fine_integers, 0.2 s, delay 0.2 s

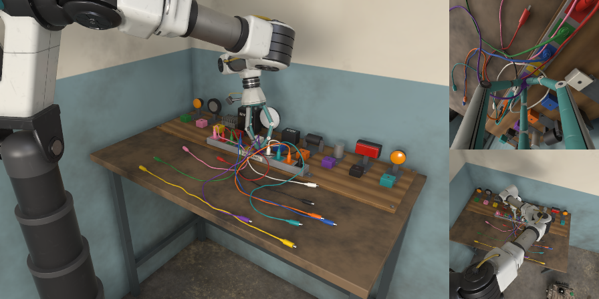R 509 -474 62, -24 -16 -96, 86 -48 -13, 7, tips 0 -9 198, 10 6 198, -8 4 198. Base. Camera -589 -516 608, 88 13 -46, 14 -99 -1
50854,-47439,6241,26523,15844,-4513,661,0,-893,19792,1014,578,19837,-764,375,19759,0,0,0

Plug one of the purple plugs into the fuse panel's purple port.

50751,-47357,5592,26531,15849,-4535,2465,0,1206,18896,-1790,-1189,18350,1924,-1218,18265,-1,7,1
